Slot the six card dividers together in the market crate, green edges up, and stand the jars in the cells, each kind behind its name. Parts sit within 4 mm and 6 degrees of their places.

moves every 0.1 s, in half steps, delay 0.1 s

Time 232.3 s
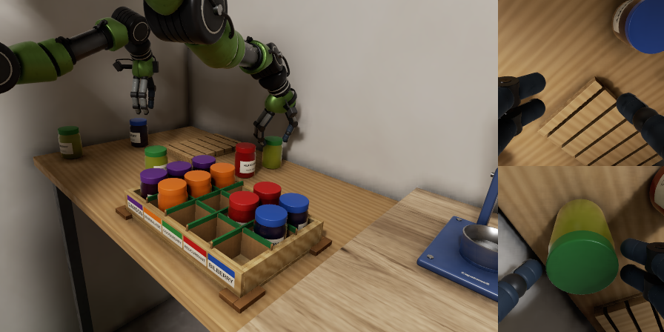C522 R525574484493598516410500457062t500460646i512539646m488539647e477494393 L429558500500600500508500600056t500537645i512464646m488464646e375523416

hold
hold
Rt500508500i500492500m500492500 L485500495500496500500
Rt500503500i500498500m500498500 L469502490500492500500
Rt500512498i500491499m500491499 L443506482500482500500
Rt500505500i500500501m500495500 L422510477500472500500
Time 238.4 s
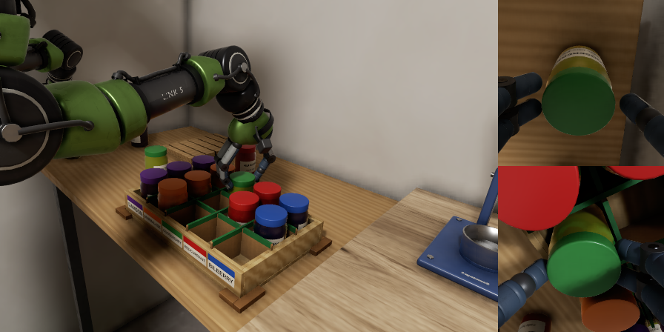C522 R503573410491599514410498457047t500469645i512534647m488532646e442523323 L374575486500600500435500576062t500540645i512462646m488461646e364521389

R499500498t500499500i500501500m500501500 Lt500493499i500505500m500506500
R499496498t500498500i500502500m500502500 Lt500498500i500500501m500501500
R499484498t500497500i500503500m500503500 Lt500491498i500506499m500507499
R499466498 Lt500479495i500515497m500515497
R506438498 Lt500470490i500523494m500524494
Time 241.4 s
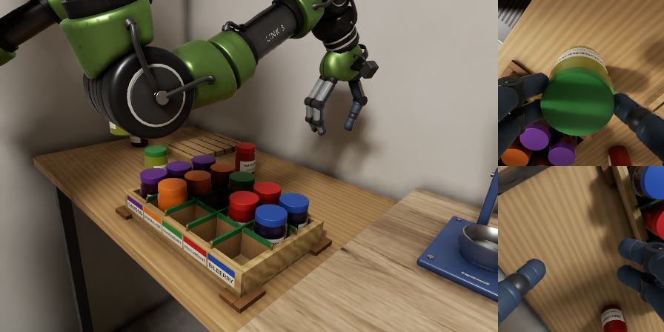C522 R546542410500600501410500457056t500463645i512537647m488536646e469519350 L432541443500600500518500598048t500531644i512467646m488467647e353522405

L583494436499552498500
L583496434497552499500
L583496434499550498500
L584498433499550498500
L586498433499550498500
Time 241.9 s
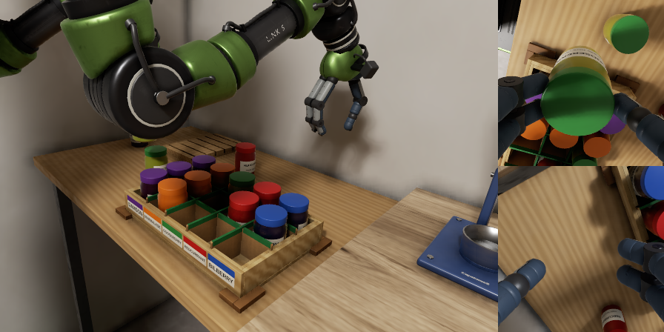C522 R546542410500600501410500457056t500463645i512537647m488536646e469519350 L449540430499600500551500586048t500531644i512467646m488467647e363523408

L588498432499550498500
L589496430497552499500
L591496429499552498500
L596496425500550500500
L599498422499550498500
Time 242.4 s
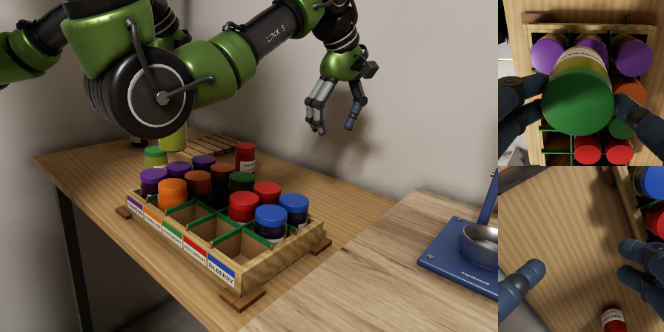C522 R546542410500600501410500457056t500463645i512537647m488536646e469519350 L467540416500600500578500563048t500531644i512467646m488467647e376523408

L601498421499548498500
L596502425497544499500
L580520437497538499500
L558542454499532498500
L530568472499528498500
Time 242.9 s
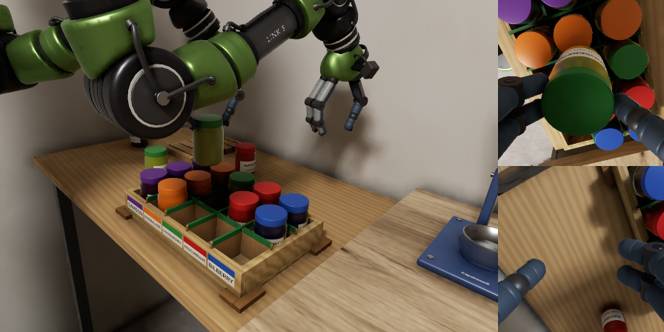C522 R546542409500600501410500457056t500463645i512537647m488536646e469519350 L487541401499600500594500534048t500531644i512467646m488467647e393520406

L510582488499524498500
L499566498
L496538501500508500500
L498512501499504498500
hold
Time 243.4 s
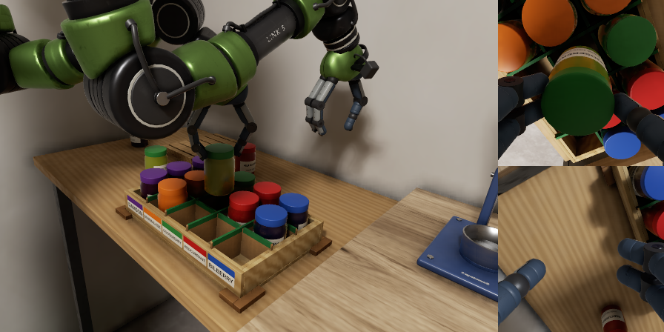C522 R546542409500600501410500457056t500463645i512537647m488536646e469519350 L491554397500600500598500520048t500531644i512467646m488467647e392521406

hold
hold
L496496499
hold
R494498502 L494494500
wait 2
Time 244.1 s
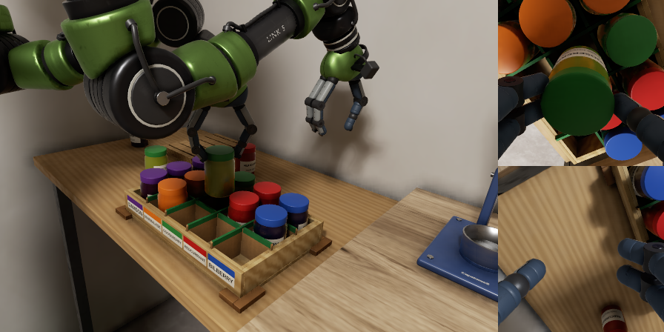C522 R546542409500600501410500457056t500463645i512537647m488536646e469519350 L491554397500600500598500519048t500531644i512467646m488467647e391521406

hold
Lt500473491i500524493m500526492
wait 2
L496510501
L496520501500502500500
L496520501
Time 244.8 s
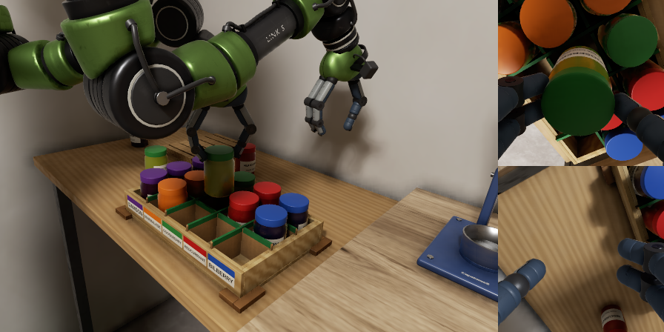C522 R546542410500600501410500457056t500463645i512537647m488536646e469519350 L491555397500600500598500519048t500531645i512467646m488467646e391521406

L497512499
hold
L497498499
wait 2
L497504499
L498514501
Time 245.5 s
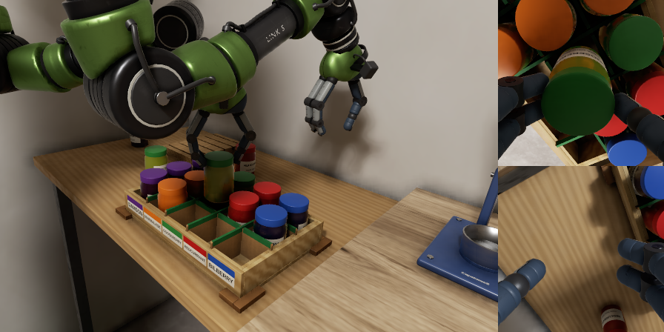C522 R546542410500600501410500457056t500463645i512537647m488536646e469519350 L491557397500600500598500518048t500531645i512467646m488467646e390521406

L497522499
L498526501
L499534498
L497544499
L497552499
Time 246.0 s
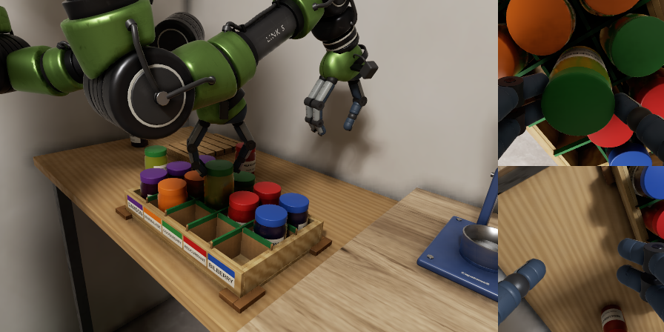C522 R546542410500600501410500457056t500463645i512537647m488536646e469519350 L491563397500600500598500518048t500531645i512467646m488467646e389521406

L498552501
L498544501
L498532501
hold
L496506499
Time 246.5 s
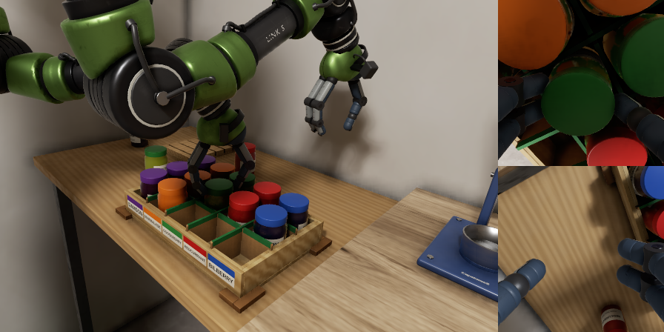C522 R546542410500600501410500457056t500463645i512537647m488536646e469519350 L491573397500600500598500518048t500531645i512467646m488467646e388521406

hold
L496500499
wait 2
Lt500486497i500512497m500513497
Lt500499500i500500501m500500501
L497498499t500501500i500498500m500498500
L497494499t500502500i500497500m500497500
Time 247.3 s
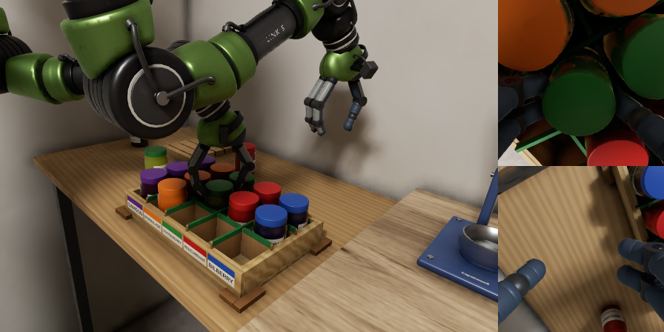C522 R546542410500600501410500457056t500463645i512537647m488536646e469519350 L491573397500600500598500518049t500533645i512467646m488467646e388521406

L497484499i500497500m500497500
L496466501t500501500i500498500m500498500
L493442505499496498500i500499500m500499500
R496498501 L488424513500492500500
R487502511 L475426532500486500500t500501500
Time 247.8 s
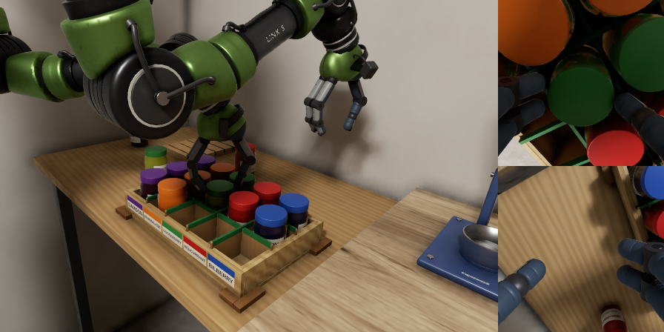C522 R546542410500600501410500457056t500463645i512537647m488536646e469519350 L491569398500600500598500518055t500536645i512464647m488464647e388521406

R477508525 L462440554500482500500
R458518549 L444464582500474500500
R443528572 L431484599500468500500t500501501
R427536592 L422496613500462500500
R418542604 L419502616500458500500
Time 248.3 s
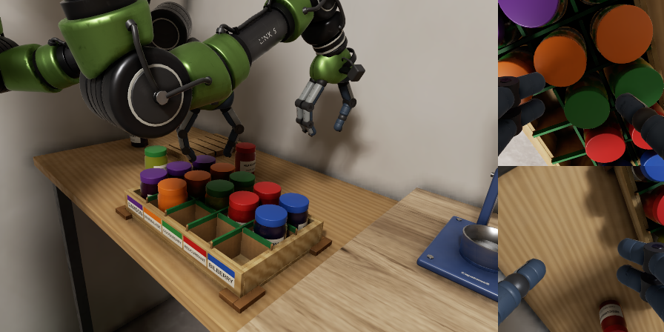C522 R541545416500600501410500457056t500463645i512537647m488536646e468519351 L484558409501600500595500532056t500537645i512464647m488464647e383522408

R414544610 L419502616501454502500
R413546612 L422502613501452502500
R412548610 L424502612501450502500
R412548610 L425502610503450501500
R412546610 L426504607503450501500
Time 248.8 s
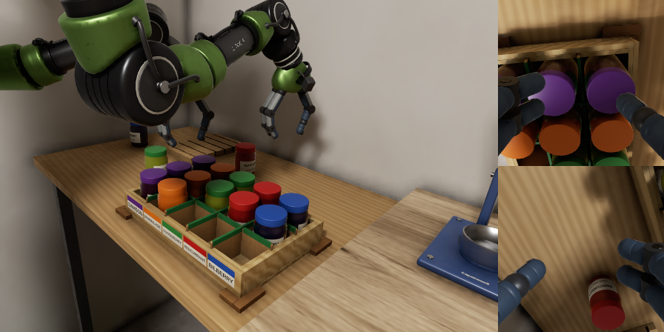C522 R525554438500600500410500457056t500463645i512537647m488536646e465518359 L468558433500600499580500560057t500537646i512464647m488464647e371523409

R414546610 L427504605503452501500
R420542603 L427502605502452499500
R429538592 L426502607502452499500
R444528569 L425502610503452501500
R460518548 L424502612501452502500
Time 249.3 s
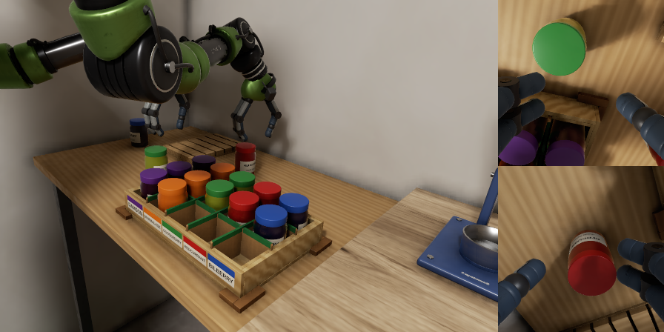C522 R509563460500600500410500457056t500463645i512537647m488536646e463513371 L454559455501600499555500583057t500537646i512464647m488464647e366523407

R477510525 L424502612501452502500
L422502615501454502500
L422502615503458501500
L422502613503462501500
L427502605503468501500
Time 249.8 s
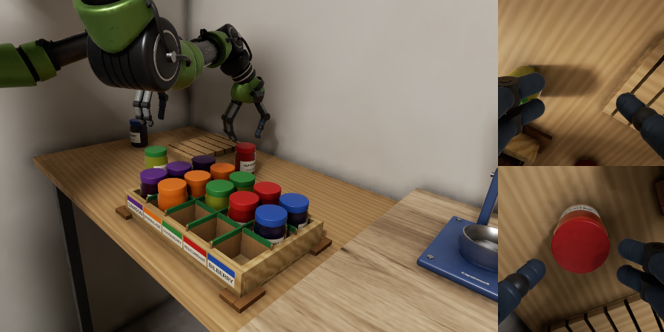C522 R504566466500600501410500457056t500463645i512537647m488536646e462511376 L439560478500600499526501597057t500537646i512464647m488464647e368523408

L436500593503474501500
L449500571501482502500
L465500551
L480500526
hold
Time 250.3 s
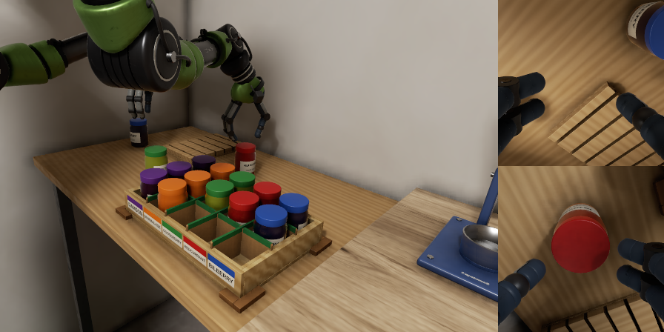C522 R504566466500600501410500457056t500463645i512537647m488536646e462511376 L426561496500600499508501600057t500537646i512464647m488464647e372523413

hold
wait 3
L501498497
R501500497 L503498497
R502500495 L505500496
hold
